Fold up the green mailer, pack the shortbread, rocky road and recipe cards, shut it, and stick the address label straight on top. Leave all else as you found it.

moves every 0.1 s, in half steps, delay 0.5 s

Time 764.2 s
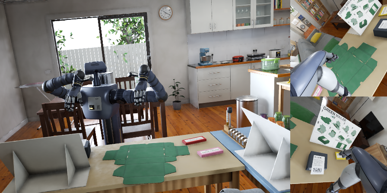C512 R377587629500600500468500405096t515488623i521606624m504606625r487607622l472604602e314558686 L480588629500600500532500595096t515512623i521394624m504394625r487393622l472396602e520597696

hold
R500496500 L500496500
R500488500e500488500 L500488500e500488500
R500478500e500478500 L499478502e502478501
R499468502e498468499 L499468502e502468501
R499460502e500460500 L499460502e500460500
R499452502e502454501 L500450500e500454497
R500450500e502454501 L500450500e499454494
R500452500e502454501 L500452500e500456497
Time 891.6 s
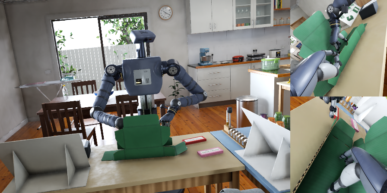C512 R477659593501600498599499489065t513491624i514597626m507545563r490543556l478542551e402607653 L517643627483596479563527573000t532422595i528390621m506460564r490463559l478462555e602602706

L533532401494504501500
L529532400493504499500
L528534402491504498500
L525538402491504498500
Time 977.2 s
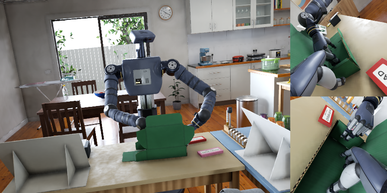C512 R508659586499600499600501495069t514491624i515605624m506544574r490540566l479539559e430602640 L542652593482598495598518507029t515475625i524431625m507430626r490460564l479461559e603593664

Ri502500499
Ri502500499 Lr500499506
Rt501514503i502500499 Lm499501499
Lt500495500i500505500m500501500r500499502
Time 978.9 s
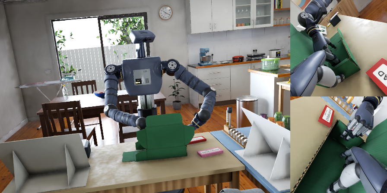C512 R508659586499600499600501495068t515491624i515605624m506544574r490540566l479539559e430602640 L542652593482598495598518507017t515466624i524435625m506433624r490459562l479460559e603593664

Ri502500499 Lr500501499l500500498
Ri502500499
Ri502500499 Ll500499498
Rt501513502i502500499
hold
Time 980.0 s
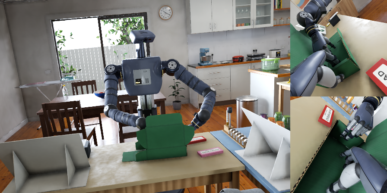C512 R508659586499600499600501495069t515491624i515606624m506544574r490540566l479539559e430602640 L542652593483598496598517506014t515466624i524438625m506437623r490454559l478459552e603593663

Ri502500499 L506522502t504472488
Ri502500499 L506518502507498495500i498513496
Ri501501499 L503514503m500509496
Rt500514503i501501499 L503514503505500497500
Ri501501499
Ri501501499
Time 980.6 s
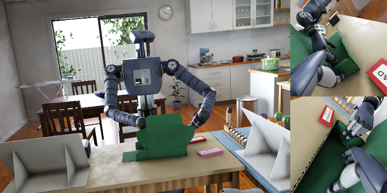C512 R508659586499600499600501495069t515491624i515605624m506544574r490540566l479539559e430602640 L542652593484599497598516506013t515465624i523438625m506437623r490454559l478458551e603593663

Ri501501499
Ri501501499
Ri501501499
Rt499514503 L503514503
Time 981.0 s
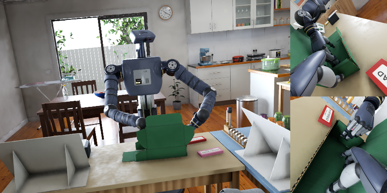C512 R508659586499600499600501495069t516491624i515605624m506544574r490540566l479539559e430602640 L542652593487599498599513506011t514465624i522439625m506438623r490455558l478458551e603593662

Ri501501499 L503512503
L503510503
L503508503
hold
Ri500501499 Lt504470486i499512495m500509497r500501499
Ri500501499
Rt498514503i500501499
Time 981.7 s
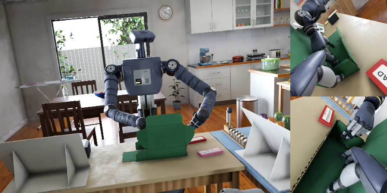C512 R508659586499600499600501495069t515491624i515605624m506544574r490540566l479539559e430602640 L542652593487599498599513507011t514465624i522439625m506439623r490455558l478458551e603593662

Ri500501499
hold
Ri501501499 L503506503
Ri501501499
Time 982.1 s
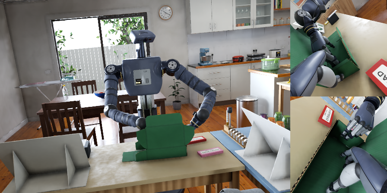C512 R508659586499600499600501495069t515491624i515605624m506544574r490540566l479539559e430602640 L542652594487599498599513507010t514465624i522440624m506439623r490455558l478458551e603593662

L504504501
Rt499513502i501502498 L504502501t505470486i499510497
Ri501502498
Ri501502499
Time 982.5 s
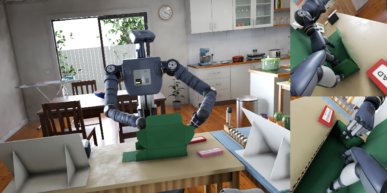C512 R508659586499600499600501495068t515491624i515605624m506544574r490540566l479539559e430602640 L542652593487599498599513506009t514465624i523441624m506440623r490455558l478458551e603593662

Rt498513502 L502504501
hold
Rt498514503
L502502501
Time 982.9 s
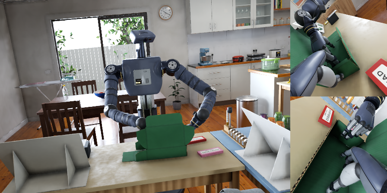C512 R508659586499600499600501495069t515491624i515605624m506544574r490540566l479539559e430602640 L542652594487599498599513506007t515463623i523441624m506441623r489455558l478458551e604592662

Rt498515503
L502500501t505470486i498511496m499509497
L500498500
Li498511496
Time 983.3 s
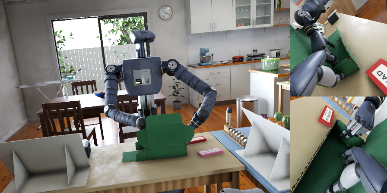C512 R508659586499600499600501495069t515490624i515605624m506544574r490540566l479539559e430602640 L542652594487599498599513506006t515463623i523442624m506441623r489455558l478458551e604592663

Lm500509496r500501499
Rt498516503i500502498
Ri500502498
Ri500502498 L498502499t505473487i499510496m499508496r500501499
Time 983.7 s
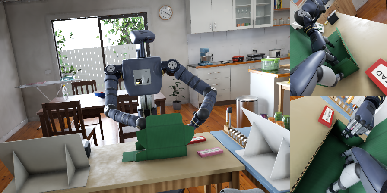C512 R508659586499600499600501495069t515491624i515605624m506544574r490540566l479539559e430602640 L542651594487599498599513507004t514461623i523442624m506442623r490455558l478458551e604592663

Ri500502498 L498508499t504475489i499509497m499507497
Ri500502498 L499518502t504477490i499508497m500506497
L499526502502498501500t504478491m500505498r500501499
Rt499516503 L499534502t504478491i499506497
L500534503t503479492i498507497
L500534503t503480492
Rt501516503i502501499 Lm500504498
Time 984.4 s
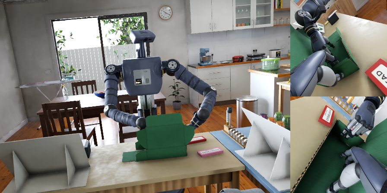C512 R508659586499600499600501495069t514491624i515606624m506544574r490540566l479539559e430602640 L542651594487599498599513507004t514462624i524443625m505442623r489456557l478458551e604592663

Ri502501499
Ri502501499 Lt502485495i500505499m500503499
Ri502501499 Lt501495499i500502500m500501500r500501500
Ri502501499 Lt500501500i500499500m500499500r500500501
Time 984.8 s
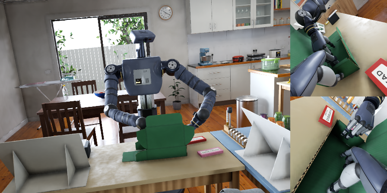C512 R508659586499600499600501495068t513491624i514606623m506544574r490540566l479539559e430602640 L542652594487599496599514507004t515462624i523443624m506442623r489455557l478458551e604593663

Rt502515503i502501499 Lt500502500i499498500m500498500r500500501
Ri502501499 Lt500502499i500496500m500496500r500500501
Lt500503499i500495500m500495500
Ri501501499 Lt500506500i501495500m500496501r500501502l500502504
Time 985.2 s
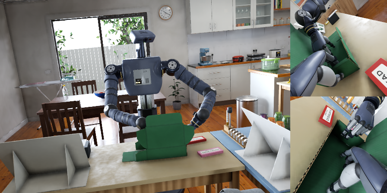C512 R508659586499600499600501495068t514491624i514606623m506544574r490540566l479539559e430602640 L542652594487599496599514507005t515463624i523443624m506442623r489455557l478458551e604593663

Lt500507501i501496501m500497502r500502505l500501503
Lt500504501i501497501m500498502r500504510l501502506
Ri501500499 Lm500498501r500503509l501501504
Ri501500499 Li500499500r500502508l500500503
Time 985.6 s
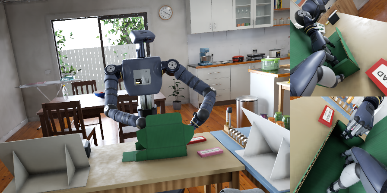C512 R508659586499600499600501495068t514492624i515606623m506544574r490540566l479539559e430602640 L542652594486599496599514507012t515467624i523440624m506439623r489455557l478458551e603593663

Ri501500499 Lr500501508l500500502
Rt502515503i501500499 Lr500501509
Ri501500499 Lr500500510
Ri501500499 Lr500499510l501500501
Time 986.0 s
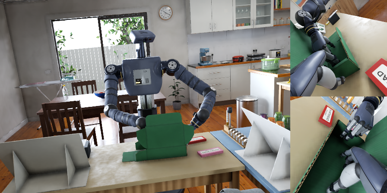C512 R508659586499600499600501495068t514492624i515606623m506544574r490540566l479539559e430602640 L542652594486599495599515508023t514473625i524435625m506435625r490460560l478461557e604593664

Lr500498510
Ri502500499 Lr500498510
Ri502500499 L497530500511502496500t500504500i500496500m500496500r500497510
Rt503515503i502500499 L496514499510502490500
R493530502i502501499 L495494496510502485500r499496510
